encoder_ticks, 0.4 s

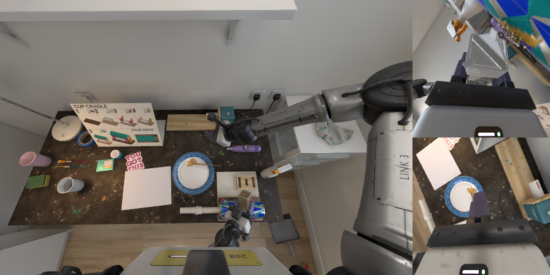R joints 101 26 -136 116 12 -12 -103, 444 -16 302, 18 69 -70, 97 -25 0, 0. L joints -31 -1 -60 107 -66 -28 79, 168 -175 193, 75 -56 -34, 31 76 -57, 45. Torso joints 581. Base. Head 0 69. Camera 216 0 865, 36 0 -93, 0 -100 0
3197,2338,499,3373,2187,1915,882,0,1697,2032,1366,3269,1298,1732,2948,45,581,0,0,2048,2048,2830

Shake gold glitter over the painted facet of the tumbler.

3197,2338,499,3373,2187,1915,882,0,1708,2030,1363,3286,1403,1694,2919,35,581,0,0,2048,2048,2830
